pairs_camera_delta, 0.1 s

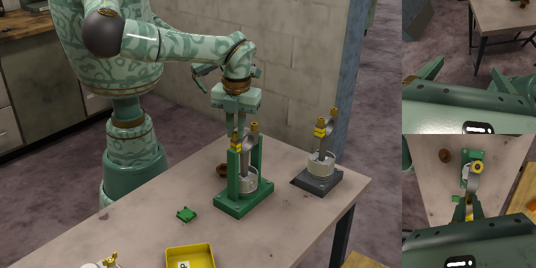R 86 -3 1012, 3 86 51, 91 18 -36, 15. L 65 -201 1644, 52 81 -28, -85 44 -29, 110. Base. Camera 1555, -4 -86 -52

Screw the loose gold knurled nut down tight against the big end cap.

R: position x=-1 y=-1 z=+0 rotation rx=+0.0 ry=+0.1 rz=+0.0 grip=-15 | L: position x=+0 y=+0 z=+0
